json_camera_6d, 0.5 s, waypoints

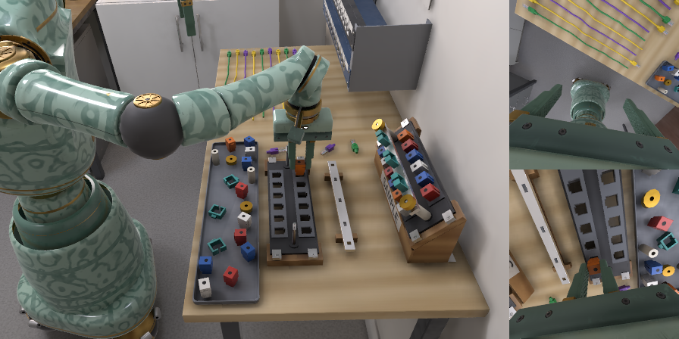R 96 -15 862, 4 75 67, -100 3 3, 22. L -167 -368 1018, 4 74 67, 27 63 -72, 110. Camera 625, -4 -74 -67
{"right": {"position": [0.096, -0.015, 0.862], "rotation": [0.000, 0.666, -0.746, -0.999, 0.029, 0.025], "gripper": 0.022}, "left": {"position": [-0.167, -0.368, 1.018], "rotation": [0.961, -0.210, 0.177, 0.272, 0.633, -0.724], "gripper": 0.110}}

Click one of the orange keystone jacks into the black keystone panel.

{"right": {"position": [0.096, -0.005, 0.872], "rotation": [-0.001, 0.660, -0.751, -0.999, 0.031, 0.028], "gripper": 0.000}, "left": {"position": [-0.168, -0.368, 1.018], "rotation": [0.961, -0.211, 0.177, 0.273, 0.633, -0.724], "gripper": 0.110}}
